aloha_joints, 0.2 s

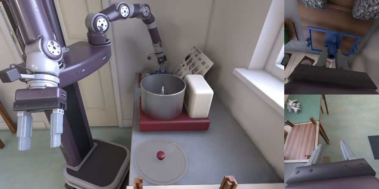R joints 36 -19 61 114 -129 25 -28, 311 -461 350, 31 -64 -71, -90 -44 0, 56. L joints 60 71 11 72 26 17 -64, 339 605 85, 20 8 -98, -35 94 1, 28. Torso joints 780. Base. Camera 613 -611 628, -30 79 -53, 94 34 -2
[1.039, 1.244, 0.185, 1.265, 0.461, 0.302, -1.117, 0.29, 0.630, -0.330, 1.060, 1.983, -2.252, 0.441, -0.480, 0.59, 0.780, 0.000, 0.000, 0.000]

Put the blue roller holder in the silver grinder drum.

[1.039, 1.134, 0.184, 1.350, 0.426, 0.327, -1.080, 0.18, 0.633, -0.330, 1.061, 1.981, -2.255, 0.440, -0.479, 0.59, 0.780, 0.000, 0.000, 0.000]
